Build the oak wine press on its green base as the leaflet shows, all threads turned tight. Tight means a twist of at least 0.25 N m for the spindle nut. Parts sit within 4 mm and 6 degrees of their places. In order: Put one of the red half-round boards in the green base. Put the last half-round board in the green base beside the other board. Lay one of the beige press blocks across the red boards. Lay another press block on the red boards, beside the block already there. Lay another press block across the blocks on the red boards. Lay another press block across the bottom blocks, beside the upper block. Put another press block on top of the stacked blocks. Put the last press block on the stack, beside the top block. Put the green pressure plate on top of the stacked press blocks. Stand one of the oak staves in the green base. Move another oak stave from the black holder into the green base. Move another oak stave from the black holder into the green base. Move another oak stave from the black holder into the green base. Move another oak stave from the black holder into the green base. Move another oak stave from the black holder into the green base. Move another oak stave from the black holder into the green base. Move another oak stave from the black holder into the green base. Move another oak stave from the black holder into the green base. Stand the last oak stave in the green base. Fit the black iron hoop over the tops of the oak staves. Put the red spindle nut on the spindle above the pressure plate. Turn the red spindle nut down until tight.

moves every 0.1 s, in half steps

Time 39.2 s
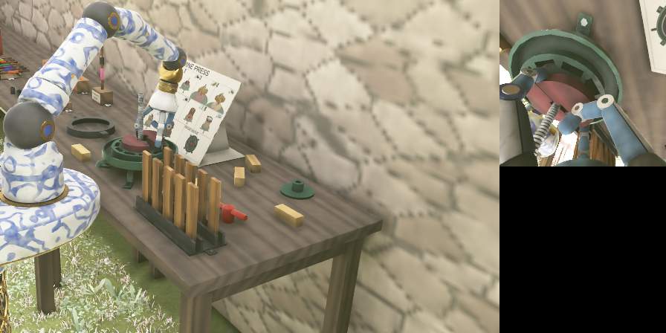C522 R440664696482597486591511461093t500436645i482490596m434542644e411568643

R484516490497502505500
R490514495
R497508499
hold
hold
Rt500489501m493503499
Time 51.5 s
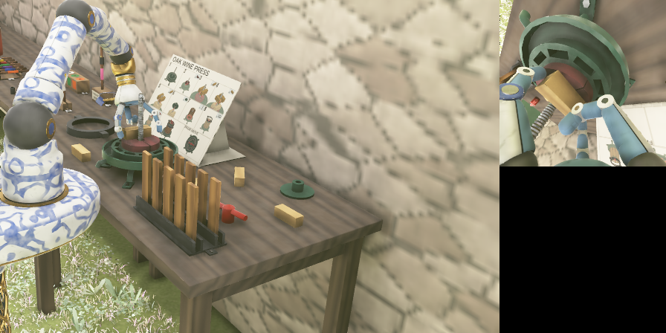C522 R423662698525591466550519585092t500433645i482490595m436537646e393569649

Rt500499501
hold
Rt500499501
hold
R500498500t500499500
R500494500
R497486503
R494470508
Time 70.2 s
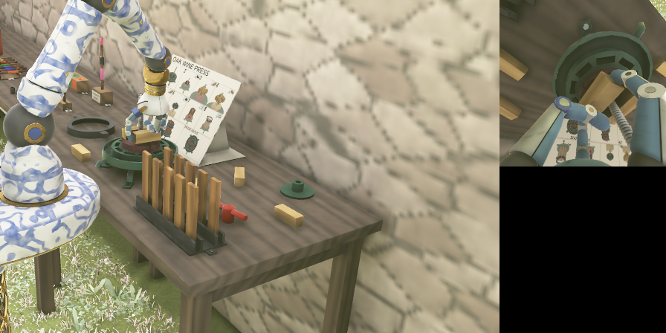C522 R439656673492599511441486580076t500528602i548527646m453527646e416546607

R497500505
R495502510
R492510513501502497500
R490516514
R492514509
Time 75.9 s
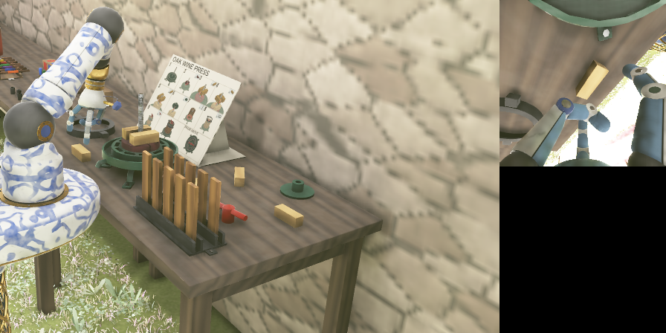C522 R384670710489599492421486440100t500528600i563536647m437537646e413572645

R500526500
R500544500501502502500
R500554500
R501552497t500500501
R499540498
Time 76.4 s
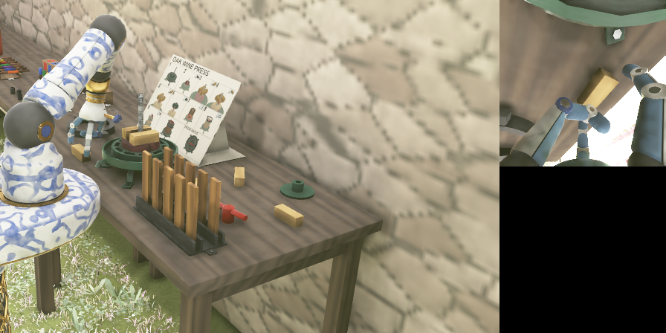C522 R384682710488599492421486441100t500527599i563536647m437537646e414577649

R500524500t500500501
R500510500t500500501
Rt500501502
hold
hold
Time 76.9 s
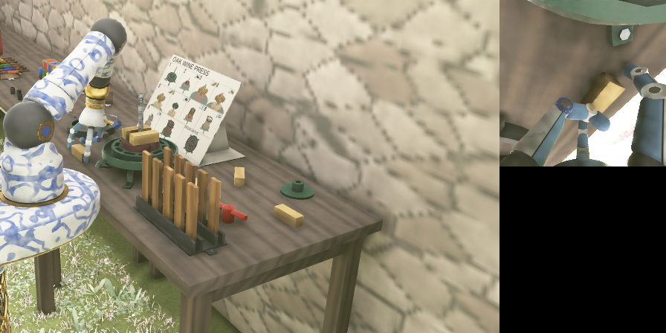C522 R384685710488599492421486441100t500528602i563536647m437537646e414579650

Rt500499498
Rt500499497i487493501m514492501
Ri485492502m515491502
Ri486492501m514492501
Ri490494499m510494499
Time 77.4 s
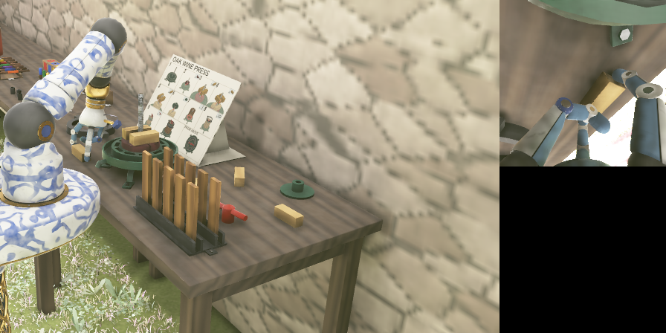C522 R384685710488599492421486441078t500527599i549528648m451528648e414579650

Ri493496498
Rt500500501i491496498m509495498
Ri488497498m512495498
Ri484497498m516496498
Rt500500502i480498498m520497498
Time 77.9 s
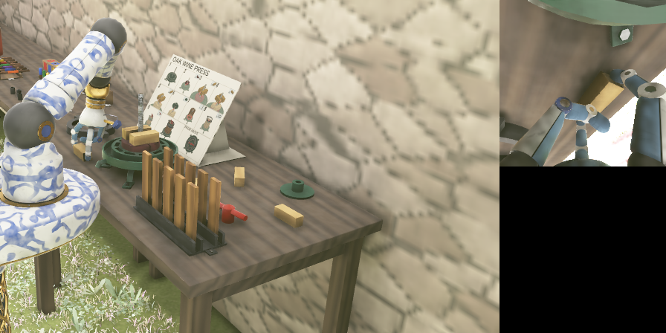C522 R384685710488599492421486441074t500528600i548525646m452524646e414579650

Ri477498498m523499498
Rt500501502i474499498m526501498
hold
hold
R502492499
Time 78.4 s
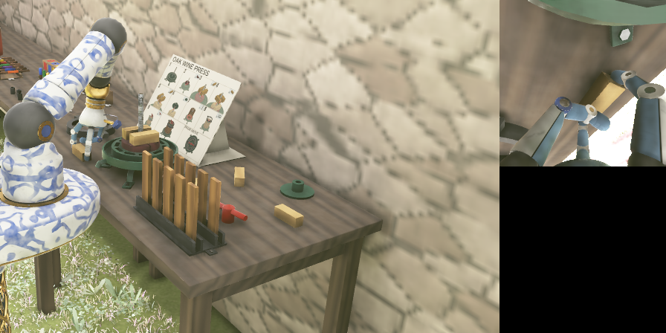C522 R384685710488599492421486441077t500529602i548528646m453528647e414579650

R502480499
R500456500
R506436500
R535420506
R569414512
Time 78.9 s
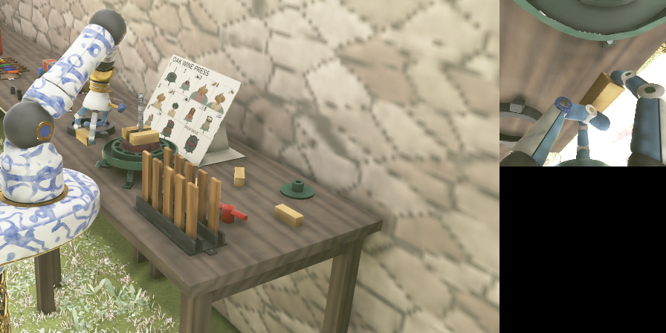C522 R390669711489599492421486441077t500529602i548528646m453528647e414573645

R593418517
R606426517
R611436511
R616442503
R618452488
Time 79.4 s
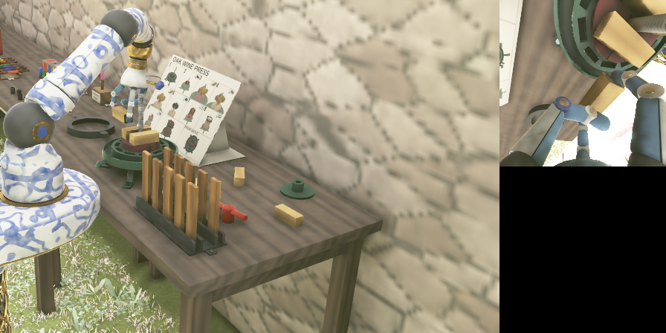C522 R420650713488599492421486441077t500529602i548528647m453528647e423571639

R616464470499500498500
R606482445
R588498428
R553508437
R523512455
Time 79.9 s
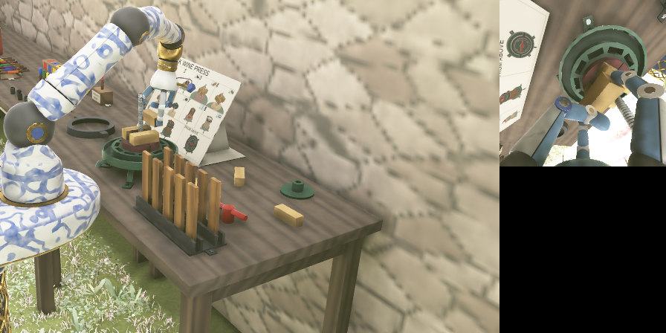C522 R442648698489599492421486441077t500529602i548528647m453528647e432567627

R507508477
R502502493
hold
hold
R495500497
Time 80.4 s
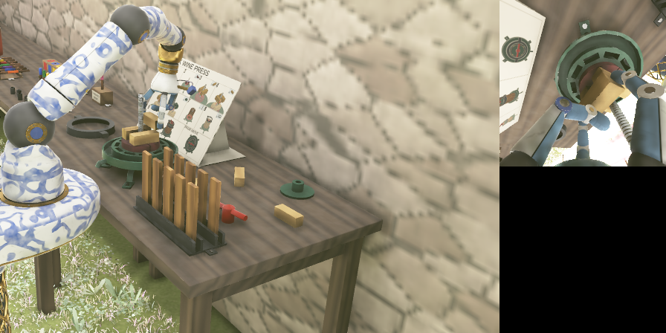C522 R442649696489599492421486441077t500529602i548528647m453528647e432566625

R492502494501500502500
R487510492501502504500
R486516490
R492512494
R497506499
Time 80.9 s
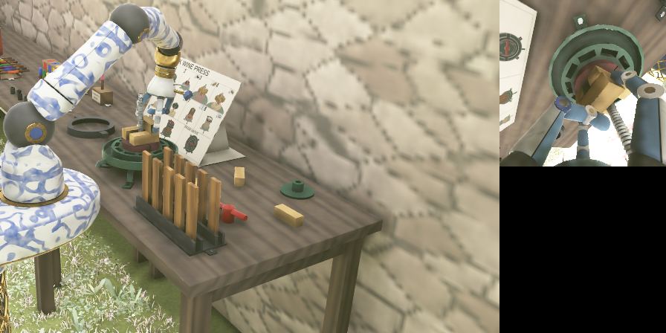C522 R440652695487599492420485441077t500529602i548528646m453528647e432565623

hold
hold
Ri509505500m490506500
Ri514508499m486508499
Ri517510497m482510497
Ri513507498m487507498
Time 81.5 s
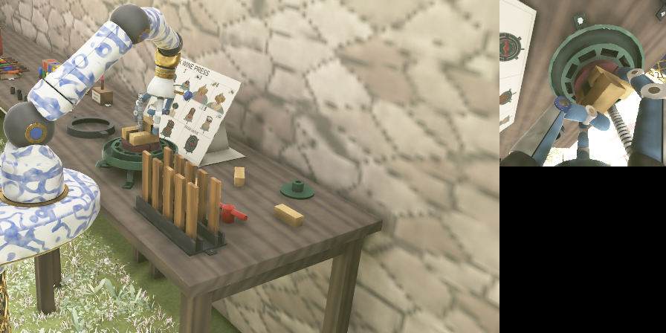C522 R440652695487599492420485441095t500529602i559534646m441536646e432565623

Ri506503500m495502500
Ri501500501m500499501
Rt500499499i498499502
Rt500499498i498499501m502498501
Rt500499498
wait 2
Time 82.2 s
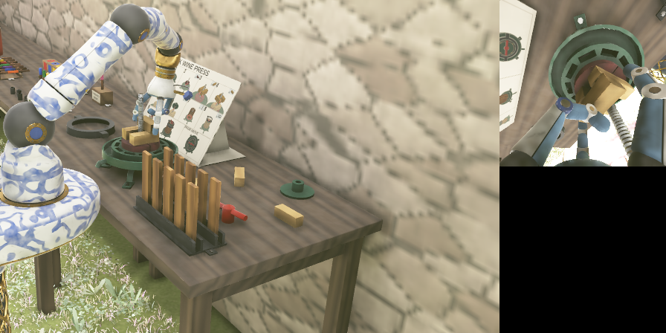C522 R440652695487599492420485441100t500528600i564537646m437536646e432565623

R503492501
R505482503t500500501
R511464507
R521450506500504500500t500501501
R543462482499520498500t500501501
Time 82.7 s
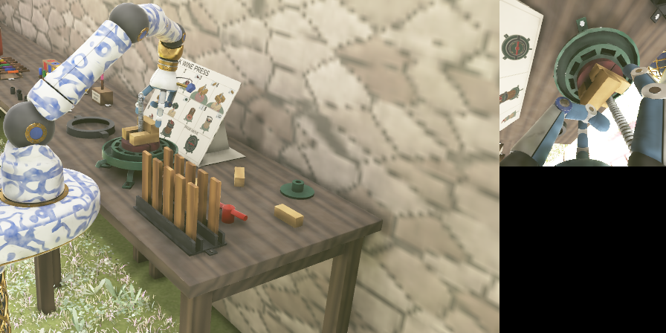C522 R442645696487599493420485442100t500528601i564537646m437536647e432565623

R564482457498538494500
R572498444498554492500t500499498
R571508440495564491500
R571514438495570491500t500499498
R569514438497570490500
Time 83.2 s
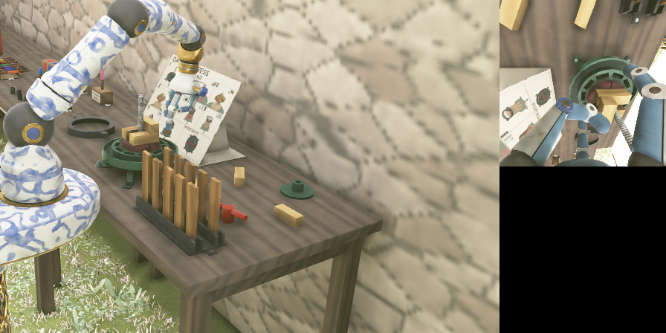C522 R461645681491599496401490491100t500527599i563537646m437536647e433560614

R569514440498568492500
R569516440498570492500
R569516438498570492500
R568516437499570492500t500500501
R567518439500568494500
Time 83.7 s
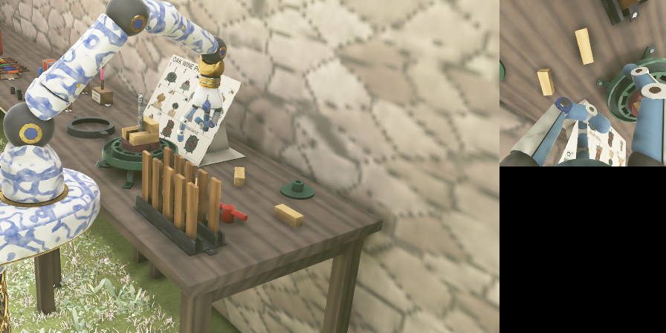C522 R480649664496600499416497555100t500527599i563537646m437536647e434557607

R567518441501568496500t500501501
R567518441503570495500t500501502
R567518439503570495500
R567520439503568495500
R569520438503568495500t500499498
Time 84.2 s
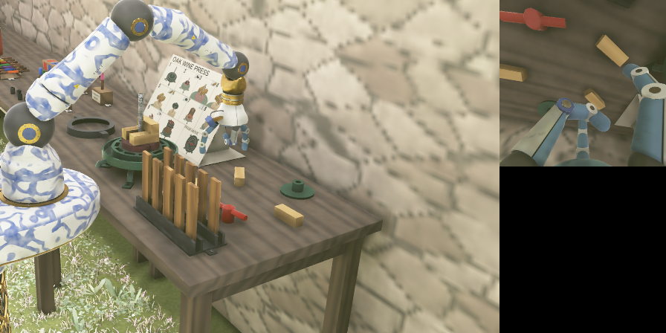C522 R499654648501600503468498595101t500528602i563537646m437536647e438559602

R567520439505570496500t500499497
R569520438505570496500
R569522438505568496500
R567522439508568498500
R567524439508568498500
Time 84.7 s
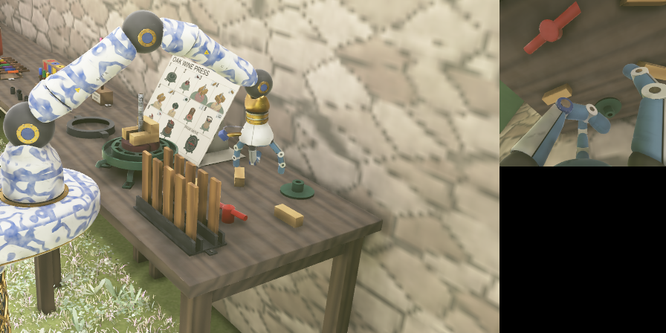C522 R518660631506600506533492594100t500527599i563537646m437536647e445566599

R567524439508568498500t500500501
R565528442508566499500
R560530445508558499500t500500501
R544530459506534498500t500501501
R528524475501512497500t500501502
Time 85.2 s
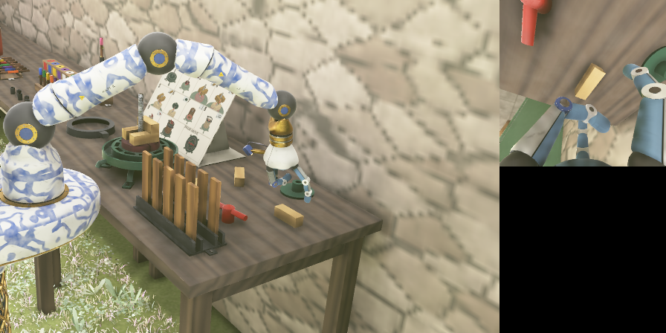C522 R534668616510599509576487563100t500528600i563537646m437536647e454576595

R513514488
hold
Rt500499498
Rt500499497
hold
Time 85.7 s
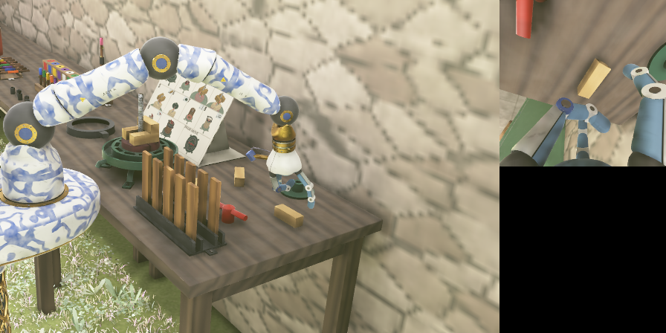C522 R536670615511599509577486563100t500528599i563537646m437536647e455578595

R501506502
R499518503500498500500
R497536505
R497550505t500500501
R497552505
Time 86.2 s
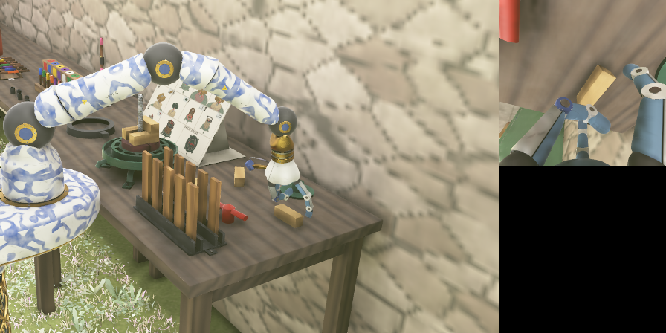C522 R536679616511599509576486563100t500528599i563537646m437536647e457581595

R499546503t500500501
R498530501t500500501
R498516501t500501502
hold
hold
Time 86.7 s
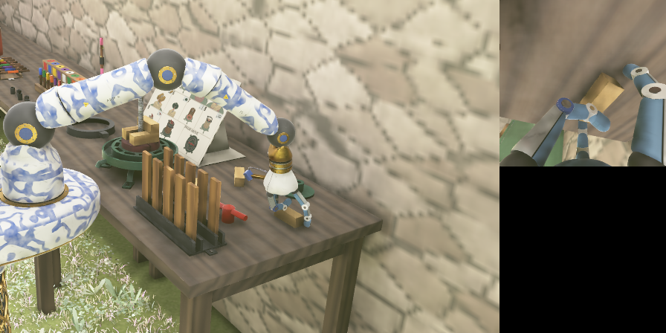C522 R535684616511599509576486563101t500528602i563537646m437536647e458585596

Rt500499498
Rt500499497
Ri492495500m509495500
Ri485491502m515492502
Ri486492501m514492501
Ri487493500m512493500
Rt500500501m508495499
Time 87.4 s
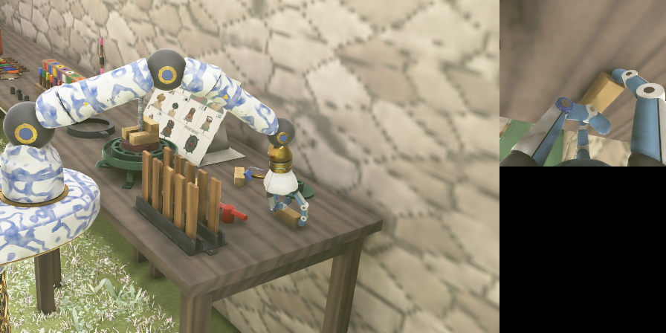C522 R535684616511599509576486563078t500527599i549528647m451528648e458585596

Ri491495498m509495498
Rt500500502i488495498m512496498
Ri485496498m515497498
Rt500501502i481497498m518499498
Ri477498498m522500498
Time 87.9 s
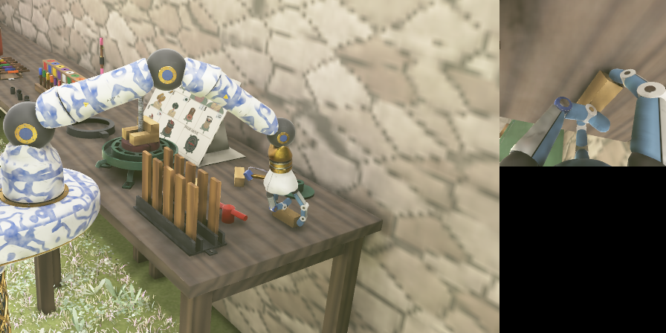C522 R535684616511599509576486563074t500528601i548524646m452524646e458585596

Rt500501501i474499497m525500497
hold
hold
R499492498
R499482498
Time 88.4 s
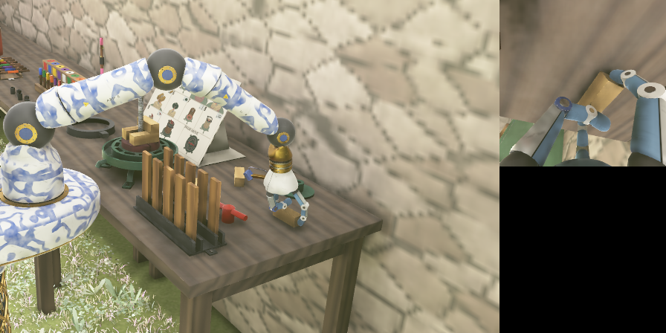C522 R535684616511599509576486563076t500529602i548526646m453527646e458584596

R500462500
R495444504
R462436520
R426440538
R401448546
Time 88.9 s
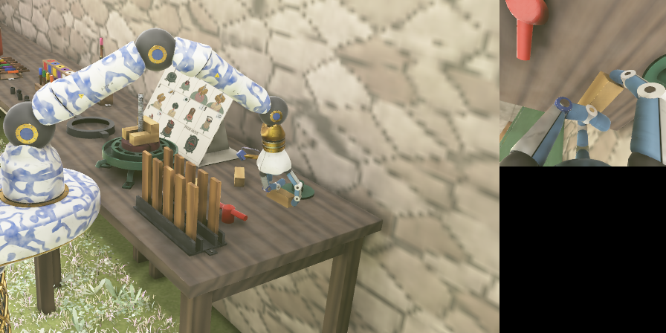C522 R527670620511599509576486563076t500529602i547526646m453527646e450571597

R391456547
R388462544
R385464542501502502500
R384466543
R383468541499502503500
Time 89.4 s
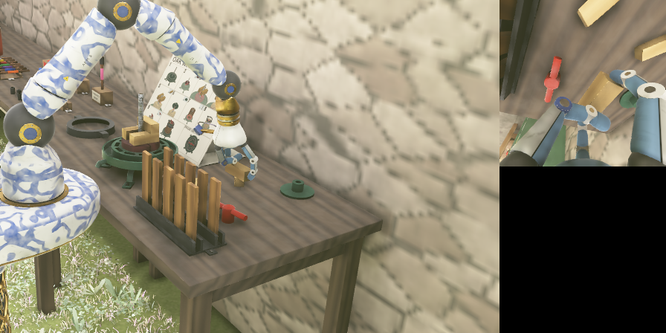C522 R497660632512599509577485562076t500529602i547526646m453527646e428551600

R383470541
R383472541
R383476541501502502500
R384476543
R384478545499502503500
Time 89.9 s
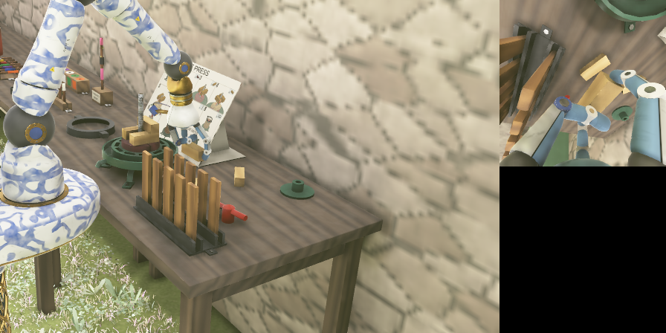C522 R465652644512599509578485561076t500529602i547526646m453527646e406541599

R385480547
R387482553
R388484556501502502500
R391488562
R395492567501502502500
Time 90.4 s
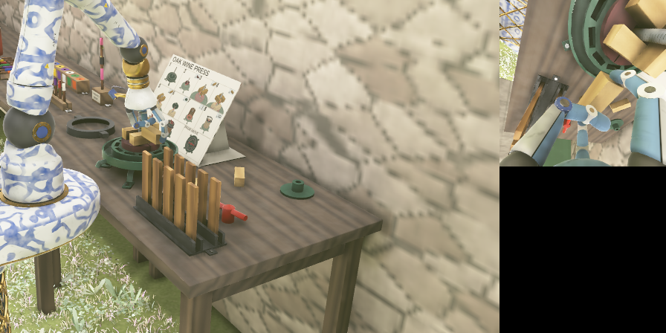C522 R434648658512599509579485560076t500529602i547526646m453527646e393537597

R404496574
R417502576
R448508561
R475510541501500502500
R492506521
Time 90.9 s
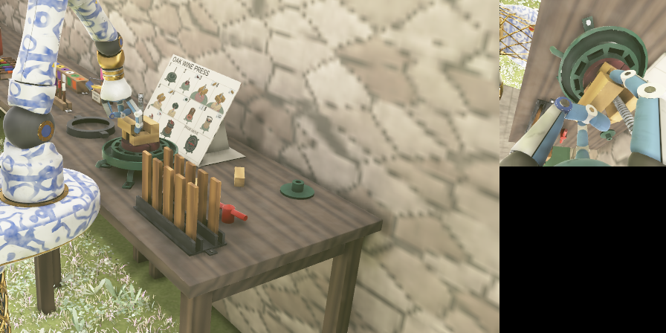C522 R416649675511599508580486559076t500529602i547526646m453527646e393539606

hold
hold
hold
R506500505503500497500
R509502508505500496500
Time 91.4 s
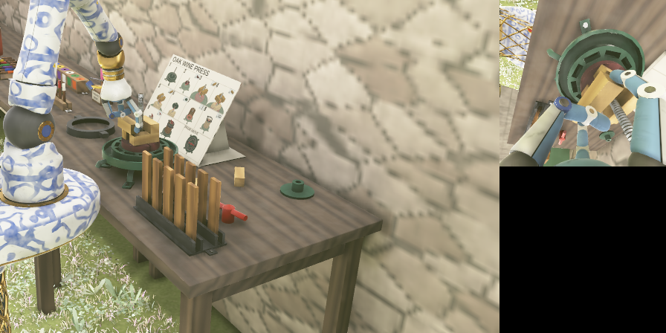C522 R417649677512599509580485559076t500529602i547526646m453527646e393540607

R511510509507498496500
R514516510509498495500
R509512508505498496500
R503506503
hold
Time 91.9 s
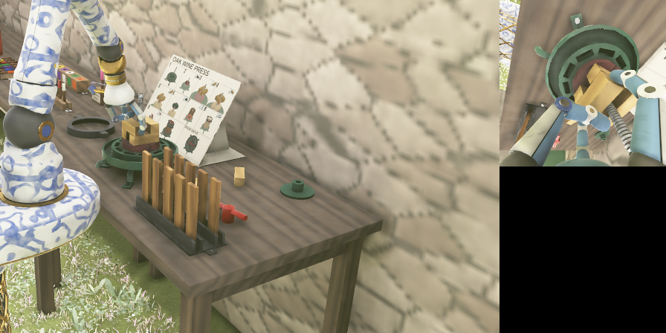C522 R419652679515598514578480559076t500529602i547526646m452527646e394540608

R500502500
hold
hold
Ri509505500m491505500
Ri515509498m486508499
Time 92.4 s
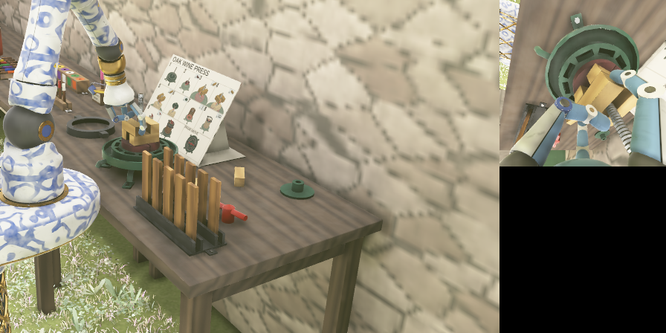C522 R419652679515598514578480559077t500529602i548526646m452527646e394540608

Ri520511497m483510498
Ri514508498m488507499
Ri506504500m494503500
Ri499501502m500500501
Rt500499499i497499502
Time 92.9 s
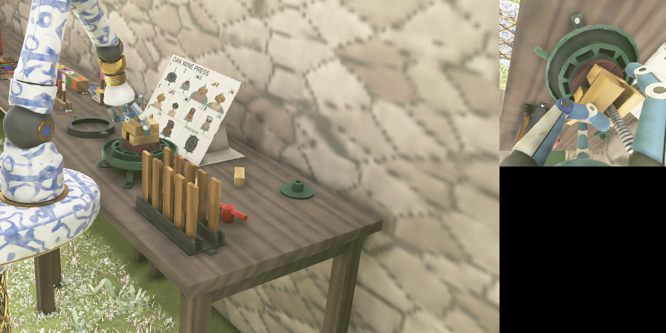C522 R419652679515598514578480559104t500529602i566538645m435537645e394540608

Rt500499498m502499501
Ri498499501
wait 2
Rt500500501
hold
R497492499t500500502
R494482495t500500501
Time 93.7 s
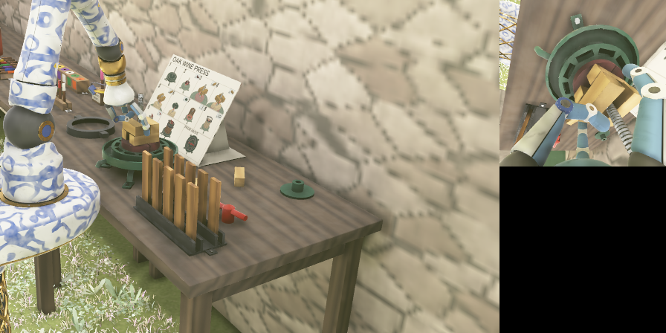C522 R419652679515598514578480559100t500528601i563536647m437536646e394540608

R491462490t500500498
R491446478500502500500t500500497
R509452443500508500500
R537472411499516503500
R568494409495522506500
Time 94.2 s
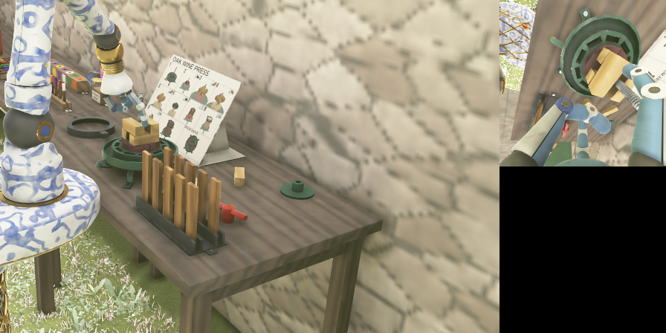C522 R421641667515598513582480554100t500528599i563536647m437536646e388536594

R592514425495526504500
R609532447495526504500t500500501
R616544461495526504500
R616556476496524501500t500500501
R611564486496520499500t500500501
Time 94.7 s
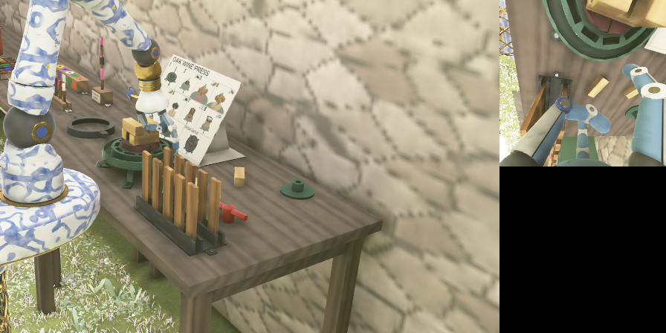C522 R449650653513599507593486534100t500528600i563536647m437536646e399539600

R600576491497516499500t500500502
R585582496497514499500
R556570497499508498500
R525550498t500500498
R508526499t500499497
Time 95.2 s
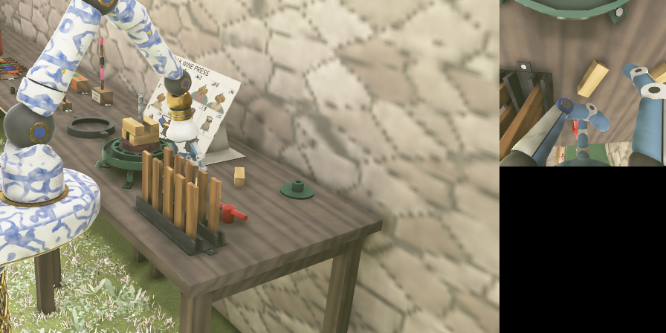C522 R468668651513599503596487525100t500528601i563536647m437536646e416548612

hold
hold
hold
R500508500
R500520500
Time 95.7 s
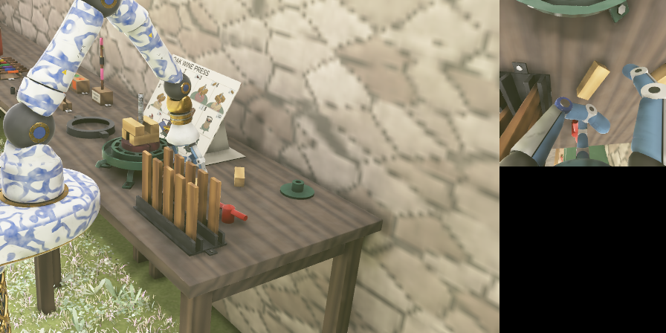C522 R468671651514599504596486525099t500527599i563536647m437536646e417549613

R503536501t500501501
R503550501
R501554502t500501502
R500548500
R499532498t500500502
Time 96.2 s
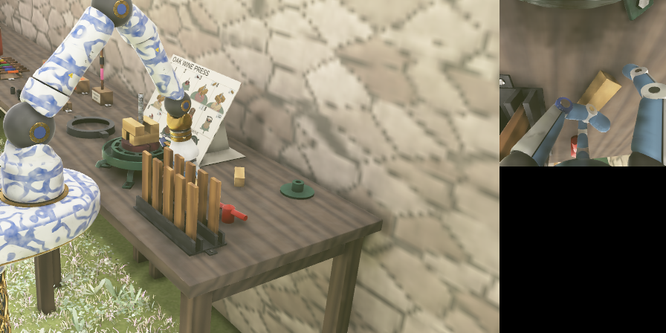C522 R469683652514599503596486525100t500528601i563536647m437536646e423555619

R499514498t500500501
R500504500t500499498
Rt500499497
hold
hold
Ri492496500m509495500
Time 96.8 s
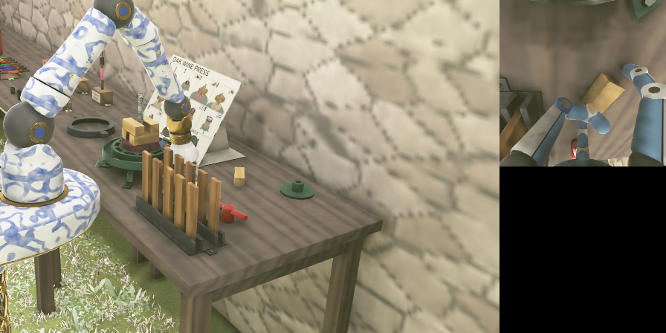C522 R469685651514599504596486525099t500527599i563536647m437536646e424556620

Ri486492502m515492502
Ri486492501m515492501
Rt500501501i488493500m512493500
Ri492496499
Rt500501501i491496498m508496498
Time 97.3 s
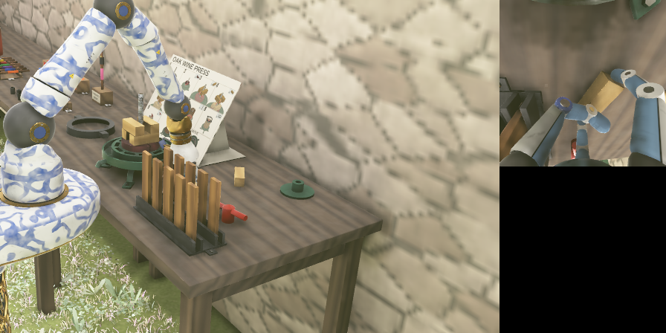C522 R469685651514599504596486525077t500528600i549527647m452526647e424556620

Rt500500502i488496498m512496498
Rt500500502i486496498m515497498
Ri482497498m518497498
Ri478497498m522498498
Ri474498497m525499497
hold
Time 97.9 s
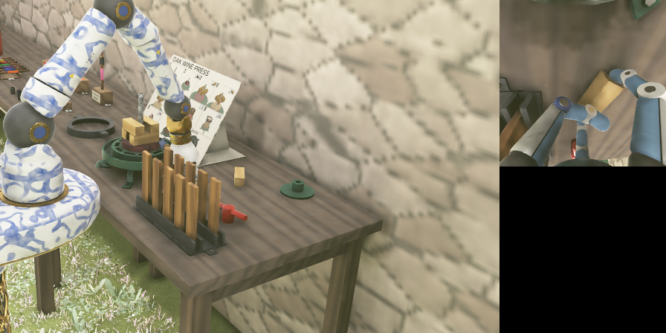C522 R469685651514599504596486525075t500528602i548525646m453525646e424556620

R500498500
R500492500
R500482500i493499501m506499501
R500464500i489499501m509499501
R499444503500502500500i485499500m513498501
